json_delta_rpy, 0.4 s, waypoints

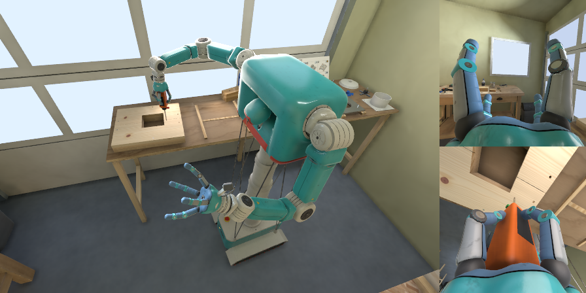R 453 -482 235, 3 1 -100, -89 45 -3, 35, tips 0 -24 122, 25 0 121, 0 25 121, -23 0 121. L 515 279 419, 83 -24 51, -55 -52 65, 126, tips 0 73 123, 73 0 123, 0 -73 123, -73 0 123. Base. Camera 537 612 910, -27 -66 -70, -93 36 3

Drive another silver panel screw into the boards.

{"right": {"position": {"x": -108.4, "y": -90.7, "z": 1.8}, "rotation": {"roll": -0.5, "pitch": 0.3, "yaw": -17.5}, "grip": 0.16, "thumb": {"thumb_x": 0.0, "thumb_y": 30.9, "thumb_z": -19.9}, "index": {"index_x": -42.0, "index_y": 0.0, "index_z": -32.0}, "middle": {"middle_x": 0.0, "middle_y": -42.0, "middle_z": -32.0}, "ring": {"ring_x": 40.7, "ring_y": 0.0, "ring_z": -31.9}}, "left": {"position": {"x": -0.2, "y": 0.5, "z": -0.4}}}
